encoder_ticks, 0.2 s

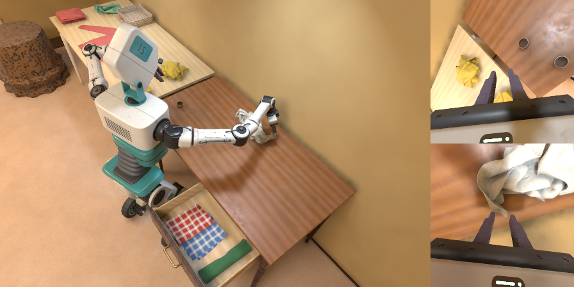R joints 82 52 -81 56 -108 74 -126, 629 -519 857, 29 -18 -94, 73 67 9, 37. L joints 110 57 -92 126 -98 85 9, 467 217 1000, 47 0 -88, -77 -49 -41, 30. Torso joints 305. Base. Camera -572 -854 2118, 54 34 -77, 56 -83 3
2981,2639,1127,2690,821,2888,619,37,3303,2698,1000,3482,927,3019,2148,30,305,0,0,2048

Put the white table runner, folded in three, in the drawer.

2968,2610,1127,2630,825,2863,591,37,3303,2698,1000,3482,927,3019,2148,30,305,0,0,2048
